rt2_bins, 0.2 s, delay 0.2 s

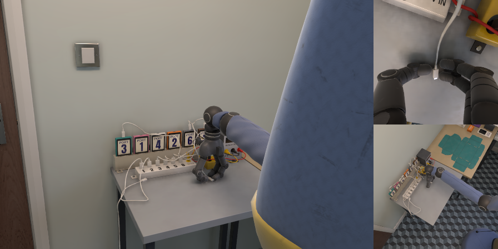R 783 -520 1, 0 1 -100, -11 -99 -1, 15, tips 0 -20 158, 15 17 159, -15 18 159. Base. Camera 48 349 602, 67 -67 -31, -70 -72 4

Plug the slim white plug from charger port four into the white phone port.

0 127 128 128 128 128 128 241 128 127 127 128 129 128 128 129 128 128 128 128
